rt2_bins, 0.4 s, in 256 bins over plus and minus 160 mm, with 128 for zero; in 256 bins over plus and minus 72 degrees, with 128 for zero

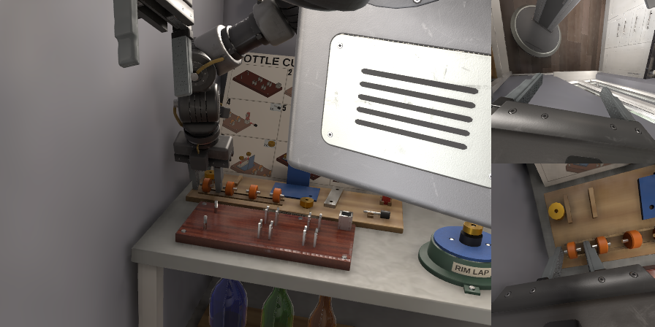R 649 -346 890, 15 -32 -93, -90 -43 0, 39. L 392 46 1222, -42 34 -84, -19 88 44, 110. Camera -72 497 1358, 56 -75 -35, -79 -61 5

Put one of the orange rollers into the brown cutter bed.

0 128 128 128 128 128 128 216 128 128 128 128 128 128 0
